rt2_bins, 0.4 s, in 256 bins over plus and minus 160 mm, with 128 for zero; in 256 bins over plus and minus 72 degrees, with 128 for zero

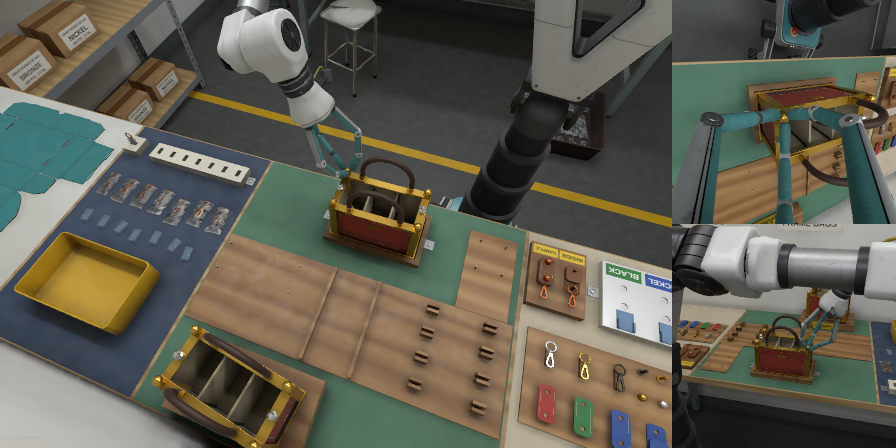R 335 -327 137, -6 41 -91, 40 84 35, 10, tips 0 -12 198, 10 6 199, -9 6 198. Base. Camera 773 -84 740, -44 -28 -86, -49 87 -4

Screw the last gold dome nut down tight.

0 128 128 128 124 141 97 255 128 128 128 127 128 128 126 128 129 128 128 128
